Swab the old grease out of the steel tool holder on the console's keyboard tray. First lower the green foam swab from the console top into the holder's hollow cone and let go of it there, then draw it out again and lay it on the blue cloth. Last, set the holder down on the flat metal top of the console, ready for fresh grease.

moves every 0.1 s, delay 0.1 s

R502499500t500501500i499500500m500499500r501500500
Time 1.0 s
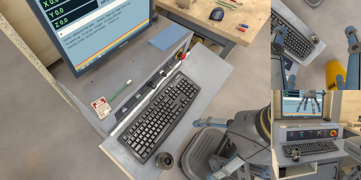C560 R548583265500600501434501425126t500427623i572500623m500572623r428500623e616519276

R500499502500502501500t500512500i488500500m500488500r512500500
R498500504499504501500
R495502508498509502500t500511499i489500499m500489499r511500499
R492504512497515503500t500507499i490500499m500490499r510500499
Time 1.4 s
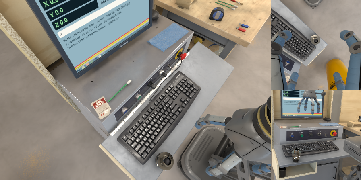C560 R547584266499600500431499428110t500438624i562500624m500562624r438500624e615519276

R488506517496521504500t500506500i489500500m500489500r511500500
R485508522495526504500t500505500i488500500m500488500r512500500
R483509524494529505500t500505500i488500500m500488500r512500500
R481509525494530505500t500507500i488500500m500488500r512500500
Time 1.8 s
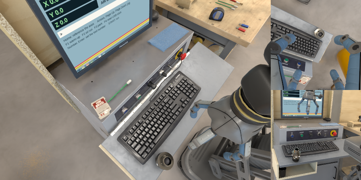C560 R540588275491599494409490461088t500446623i548500623m500548623r452500623e613520281

R481509525493531505500t500508500i488500500m500488500r512500500
R481509525492531505500t500509500i488500500m500488500r512500500
R481509525492530505500t500509500i488500500m500488500r512500500
R482509525492530505500t500510500i493500500m500493500r507500500
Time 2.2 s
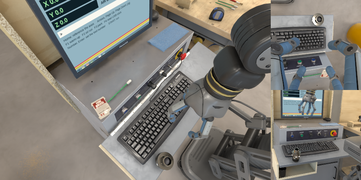C560 R532592284482598489402482501068t500455623i536500623m500536623r464500623e610523285

R482509525491531505500t500512500i495500500m500495500r505500500
R482509525490531504500t500512500i496500500m500496500r504500500
R482509525490530504500t500503499i493500498m500493498r507500498
R482509524490530504500t500514496i476500491m500476491r524500491
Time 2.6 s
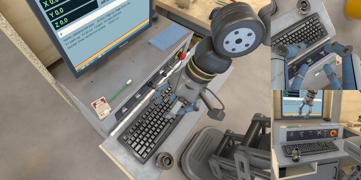C560 R522597296469594487417480552046t500468623i528500623m500528623r472500623e605528291

R482509524489530505500t500505499i493500498m500493498r507500498
R482509524488530505500t500515495i484500493m500484493r516500493
R482509524488529504500t500497502i512500504m500512504r488500504
R482509524487529504500
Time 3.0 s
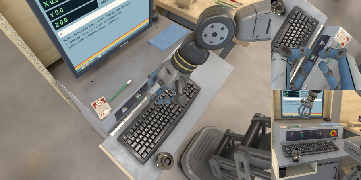C560 R513601307458590487450488586022t500479620i514500618m500514618r486500618e601533296

R482509524487529505500
R482509524487529505500
R482509524486528505500
R481509523485528505500
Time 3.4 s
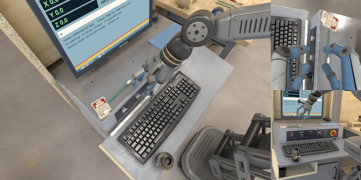C560 R504606317447584490491506599042t500472623i527500623m500527623r473500623e597540301

R481511520485528505500
R481513518485528506500
R481515514485527506500
R480516511485526506500
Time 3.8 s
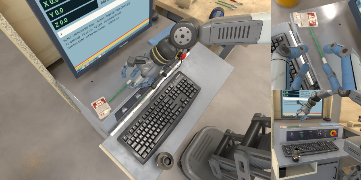C560 R495612325438578496530529591042t500472623i527500623m500527623r473500623e593551304

R482515508486523506500
R485513505488519505500
R490510503492514504500
R494506501495510503500
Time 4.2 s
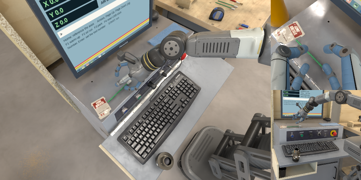C560 R488618328433574501550545574042t500472623i527500623m500527623r473500623e590560305

R497502501497505502500
hold
hold
hold
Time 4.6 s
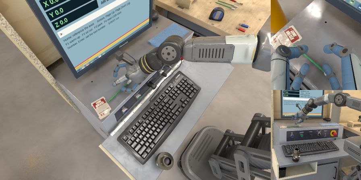C560 R486619328431572502554549569042t500472623i527500623m500527623r473500623e589563305

hold
hold
R503497500
R504497500
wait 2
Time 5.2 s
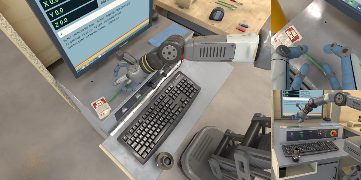C560 R487619328431572502554549569042t500472623i527500623m500527623r473500623e590562305

hold
R504500502500498500500
R506502506500494501500
R509504512500490501500
R511505515500487502500
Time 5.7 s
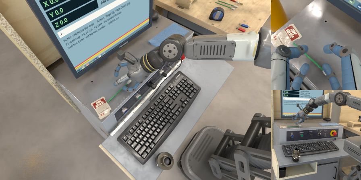C560 R488620330431572498549549572042t500472623i527500623m500527623r473500623e590563308

R510504513500488502500
R508502509500492501500
R505500504500496501500
hold
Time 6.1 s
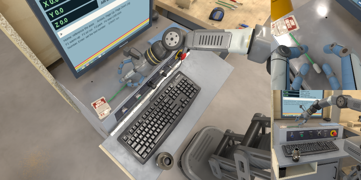C560 R491622335431571489538550578042t500472623i527500623m500527623r473500623e591567312

hold
hold
hold
R501500500
R500501499
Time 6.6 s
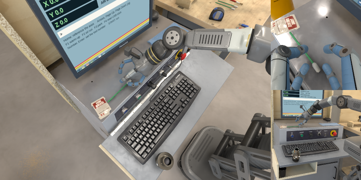C560 R491622335430571488537550578042t500472623i527500623m500527623r473500623e592567312

R500502499
R501502499
R501502500
R502502500
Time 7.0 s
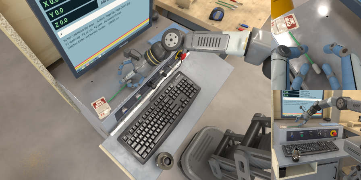C560 R491624335430571488537550578042t500472623i527500623m500527623r473500623e591570312

R502503500
R502503500
R502503500
R502502500
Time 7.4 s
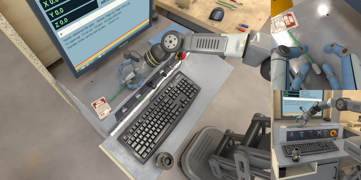C560 R491626335430571488537550578042t500472623i527500623m500527623r473500623e591572312

R502502500
R502502500
R502503500
R502498500r499500501
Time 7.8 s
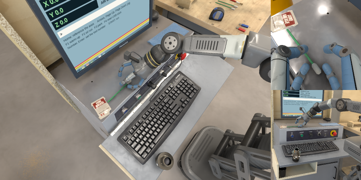C560 R491627335430571488537550578042t500472623i527500623m500527623r473500622e591572312

Rm500501501
hold
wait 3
R502499500t500502500i498500500m500497499r503500499
R503500500t500504499i494500499m500493498r507500498
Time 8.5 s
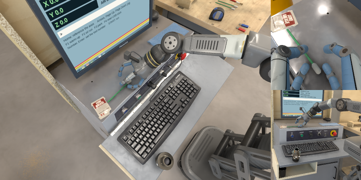C560 R491626335430571488537550578042t500472623i527500623m500527623r473500623e591572312

R504501500t500505498i493500498m500492497r508500497
R504500500t500504499m500494499r506500499
R504500500t500503499i496500499m500496499r504500499
Rt500502502i499500502m500500502r500500502
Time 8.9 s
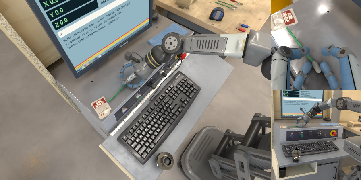C560 R492627335430571488537550578030t500477622i521500621m500520621r480500621e591570312

Rm500499502r500500502
R502499500t500502502i499500502r500500502
Rt500505500i496500500m500497501r503500501
Rt500506500i495500500m500496501r504500501
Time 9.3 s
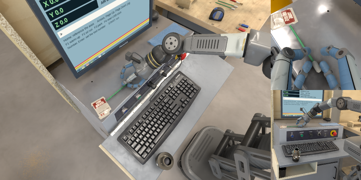C560 R492627335430571488537550578027t500479624i521500623m500519623r481500623e591570312

R502499500t500506500i495500500m500495500r504500500
R502499500t500505500i495500500m500495500r505500500
Rt500506500i495500500m500494500r500500499
Rt500506500i495500500m500494500
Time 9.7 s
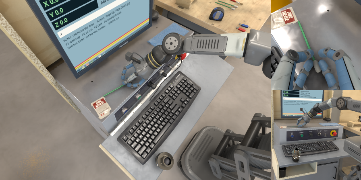C560 R492628335430571488537550578015t500487623i514500623m500515624r484500624e591570312

Rt500506500i495500500m500493499
Rt500506500i495500500m500492499
Rt500506500i494500500m500492499
Rt500505500i494500500m500492499r500500501
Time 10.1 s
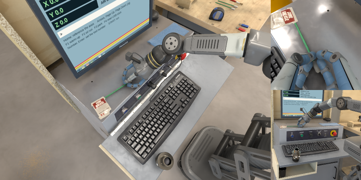C560 R492628335430571488537550578004t500493624i510500624m500511625r483500623e591570312

Rt500504499i494500499m500493498
Rt500504498i495500497m500493497r503500499
Rt500505496i493500495m500493495r505500497
Rt500506496i492500495m500491495r507500497
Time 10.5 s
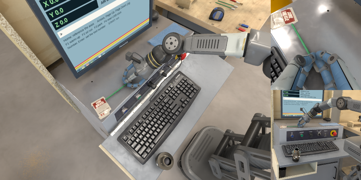C560 R492628335430571488537550578000t500495624i509500624m500507624r483500623e591570312

Rt500506497m500492496
hold
Rt500505498
hold
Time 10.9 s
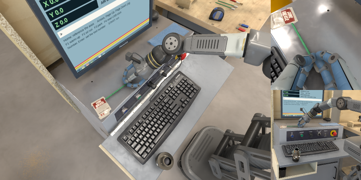C560 R492628335430571488537550578000t500496624i508500624m500507624r484500623e591570312

Ri493500497r505500498
Rt500505497
hold
R502498500
R502497500
Rt500504497
R503498501i494500496
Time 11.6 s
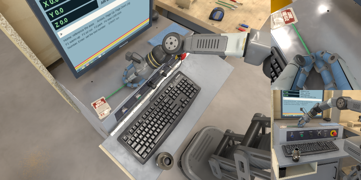C560 R492627335430571488537550578000t500496624i509500624m500506624r486500622e592569312

R505498503500501500500
R508498505500503499500
R512498508500506498500i494500497
R515498511499510497500r501500500
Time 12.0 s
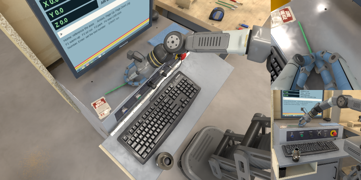C560 R495627337431572491541549577000t500495623i509500623m500506624r488500621e592564313

R517498513499513497500
R518498514500514497500
R519499515500515496500
R520499515499515496500
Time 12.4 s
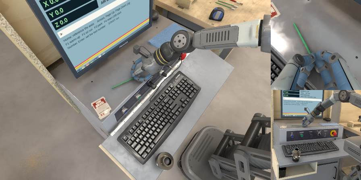C560 R501627343433574503556548568000t500495623i509500624m500506624r488500621e594557312

R520499515499515495500
R519499515499516495500
R518499514500515496500
R516499513500513496500i494500497
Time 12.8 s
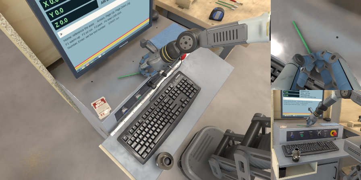C560 R509627350441579518574544551000t500495623i509500624m500505624r489500621e597549312

R513499510500510497500t500504498
R510499507500507498500
R506500504499505499500
R503501502
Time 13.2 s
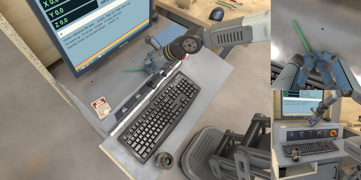C560 R513627353446581524581542541000t500495623i509500624m500505624r489500621e598548312

hold
R502501500
hold
hold
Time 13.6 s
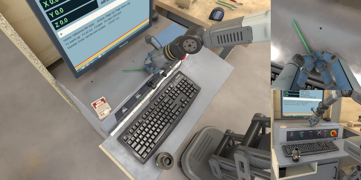C560 R513627353446581524581542541000t500495623i509500624m500505624r489500621e597548312

R502500500
R501498500
R501496500
R501494500i495500497
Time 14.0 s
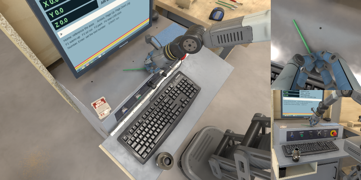C560 R513627354446581524581542541000t500495623i509500624m500505624r489500621e598548312

R500494500t500497499i501500499m500500498r496500501
R497494499500499500500t500485500i513500500m500513500r489500502
R492493498501496501500t500478500i520500501m500521500r485500502
R488492498501492501500t500480500i519500500m500521500r487500501
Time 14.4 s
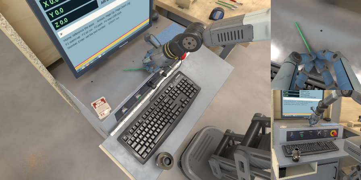C560 R512625353446581523581542542009t500487623i514500623m500510623r483500622e598548311

R485492498500488502500i512500500m500514500
R483492498500484503500
R483492499501483503500t500499500i501500500
R485493499501484503500
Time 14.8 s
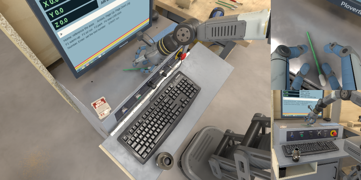C560 R505622352440579513570543557042t500472623i529500623m500527623r473500623e596553313

R489494498500488502500
R494496498500492501500t500501500i499500500
R498497499500496501500
Ri499500500
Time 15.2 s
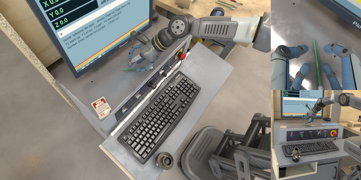C560 R500621351438578503559544568041t500472623i528500623m500527623r473500623e594564316

hold
hold
R502500501t500502500i496500499m500496499r503500499
R501502501t500505499i492500498m500492498r508500498
R501503501t500502499i497500499m500497499r503500499
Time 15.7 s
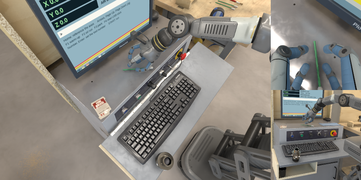C560 R499621352437578503559545567037t500474623i525500623m500524623r475500622e594565316

R501503500t500505498i493500498m500493498r507500498
R501503501t500498501i503500501m500503501r497500501
R501504501t500498501m500504501
R501504501
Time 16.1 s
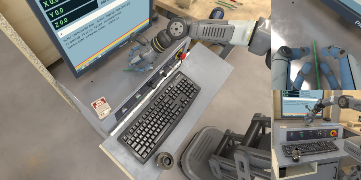C560 R499623352437578503559545567034t500475623i523500622m500523622r477500622e594568316

R502503500
R502502500
R502502500
R502503500
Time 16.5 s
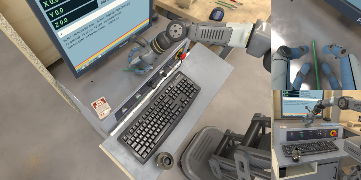C560 R499625352437578503559545567038t500474623i525500623m500526623r475500623e594569316

R502503500
R502503499
R502503499
R501502500
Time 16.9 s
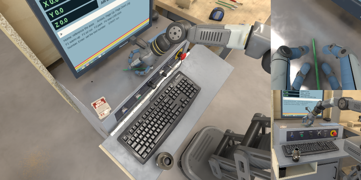C560 R499627352437578503559545567038t500474623i525500623m500526623r475500623e594570316

R502498500
Rm500501501r499500501
hold
hold
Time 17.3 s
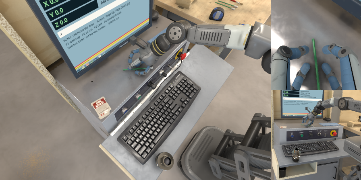C560 R499627352437578503559545567038t500474623i525500623m500526623r474500623e594570316

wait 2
R502501500t500503500i497500500m500497500r503500500
R503502500t500502500i496500499m500496499r504500499
R504503500t500505498i492500497m500492497r508500497
R504504500t500504499i493500498m500494498r506500498
R504503500t500504499m500495499r505500499
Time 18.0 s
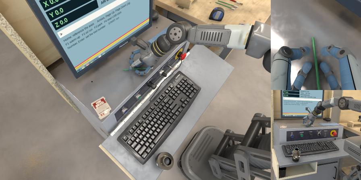C560 R500628352437578503559545567026t500479622i519500621m500518621r482500621e594569317

R503502500t500502500i498500500m500499500r501500500
R503501500t500502499i497500499m500499500r502500500
R504501500t500501500i498500500m500500501r500500501
Rt500502500i497500500m500499501r501500501
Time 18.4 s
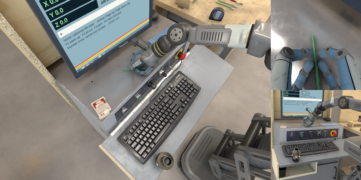C560 R500629352437578503559545567020t500481621i516500621m500515620r485500620e594568317

R503500500t500502500i498500500m500500501r500500501
Ri498500499m500499500r501500500
Rt500502499i497500499m500499500r501500500
hold
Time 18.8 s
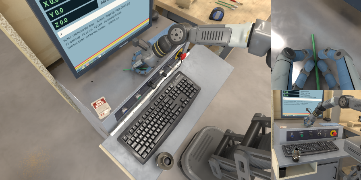C560 R501629352437578503559544567016t500483621i514500620m500512620r488500620e594567317

Rt500502500
hold
hold
Rt500501500i499500500m500499500r501500500
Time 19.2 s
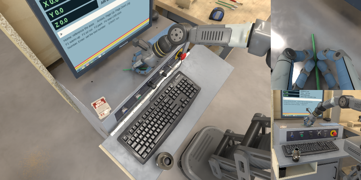C560 R501629352437578503559544567013t500485621i512500620m500512620r488500620e594567317

Rt500501500
hold
Rt500501500i499500500r501500500
Rt500501500m500499500
Ri499500500r501500500
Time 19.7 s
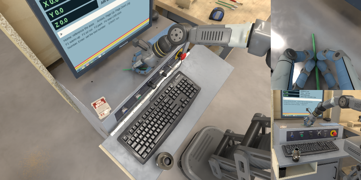C560 R501629352437578503559544567012t500486621i511500620m500511620r489500620e594567317

Rt500501500i499500500
Ri499500500m500499500r502500500
Rt500501500i499500500m500498500
Ri499500500
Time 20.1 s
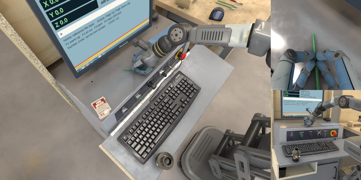C560 R501629352437578503559544567010t500487621i510500620m500511620r489500620e594567317

Rt500501500i499500500
Rt500501500i499500500m500498500r502500500
Ri499500500
Rt500501500i499500500
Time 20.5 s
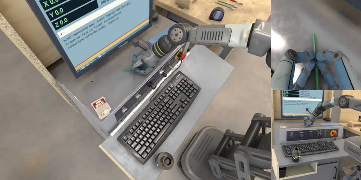C560 R501629352437578503559545567009t500488621i509500620m500510620r490500621e594567317

Rt500501500i498500500m500497499r503500499
Rt500501500
Rt500501500
Rt500501500m500497499r503500499
Rt500501500
Ri499500500
Rt500501500i498500500m500496499r504500499
hold
